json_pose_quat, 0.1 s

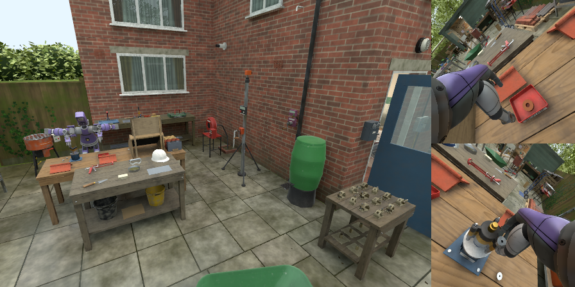R 493 -176 978, 1 0 -100, 99 14 1, 21, tips 15 27 125, 24 63 126, 6 64 125, -10 41 66. L 495 231 1003, 3 9 -100, -100 -1 -3, 49, tips 15 -3 124, 15 -90 125, 6 -44 74, -10 -40 66. Base. Camera 4045 544 2097, -85 40 -34, 42 91 1
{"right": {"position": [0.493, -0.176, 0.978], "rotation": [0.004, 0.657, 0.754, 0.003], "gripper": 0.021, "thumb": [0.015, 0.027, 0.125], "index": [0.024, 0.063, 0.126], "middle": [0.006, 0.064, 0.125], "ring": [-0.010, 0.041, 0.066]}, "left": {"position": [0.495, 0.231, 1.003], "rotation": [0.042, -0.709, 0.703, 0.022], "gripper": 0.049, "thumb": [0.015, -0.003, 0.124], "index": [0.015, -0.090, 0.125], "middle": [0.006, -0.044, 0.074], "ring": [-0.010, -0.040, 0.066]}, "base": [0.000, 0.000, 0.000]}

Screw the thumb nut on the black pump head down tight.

{"right": {"position": [0.492, -0.177, 0.977], "rotation": [0.000, 0.670, 0.742, 0.001], "gripper": 0.004, "thumb": [0.017, 0.045, 0.120], "index": [0.023, 0.059, 0.124], "middle": [0.005, 0.056, 0.122], "ring": [-0.010, 0.041, 0.063]}, "left": {"position": [0.494, 0.231, 1.004], "index": [0.015, -0.091, 0.125]}}
